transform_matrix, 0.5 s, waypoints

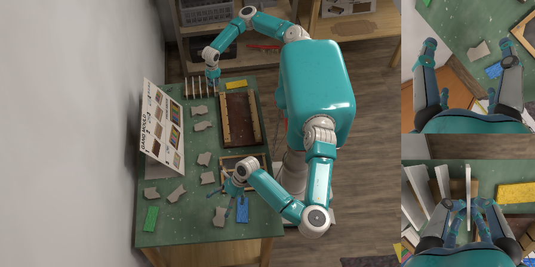R 446 -310 26, 0 0 -100, -75 67 0, 5, tips 0 -8 122, 10 0 122, 0 10 122, -9 0 123. L 399 425 145, 43 18 -89, 4 -98 -18, 126, tips 0 73 123, 73 0 123, 0 -73 123, -73 0 123. Base. Camera 348 1031 1509, 9 -56 -82, -99 -1 -11
right matrix: -0.666 -0.746 0.000 0.446 -0.746 0.666 -0.003 -0.310 0.002 -0.002 -1.000 0.026; gripper: 0.005; thumb: 0.000 -0.008 0.122; index: 0.010 0.000 0.122; middle: 0.000 0.010 0.122; ring: -0.009 0.000 0.123
left matrix: 0.904 0.042 0.426 0.399 -0.038 -0.983 0.179 0.425 0.426 -0.178 -0.887 0.145; gripper: 0.126; thumb: 0.000 0.073 0.123; index: 0.073 0.000 0.123; middle: 0.000 -0.073 0.123; ring: -0.073 0.000 0.123
base: 0.000 0.000 0.000

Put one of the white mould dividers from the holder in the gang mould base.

right matrix: -0.679 -0.734 0.018 0.445 -0.734 0.679 0.004 -0.306 -0.015 -0.011 -1.000 0.088; gripper: 0.000; thumb: 0.000 0.016 0.102; index: -0.025 0.000 0.089; middle: 0.000 -0.026 0.087; ring: 0.027 0.000 0.088
